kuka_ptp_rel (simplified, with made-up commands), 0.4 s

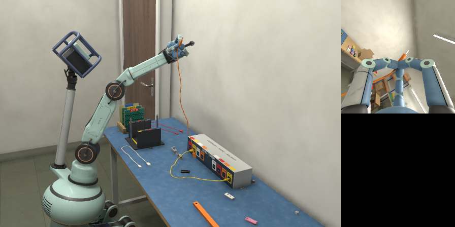R joints 40 8 44 -97 80 118, 262 -419 1469, -51 -80 33, -56 60 57, 0, tips 0 -8 133, 6 3 132, -6 7 135. Torso joints 22. Base. Camera -724 -1490 1669, 62 71 -34, 76 -65 2

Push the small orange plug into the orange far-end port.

PTP_REL {A1 0.35, A2 -3.92, A3 6.98, A4 -6.37, A5 12.43, A6 3.17}
GRIP(12.9)
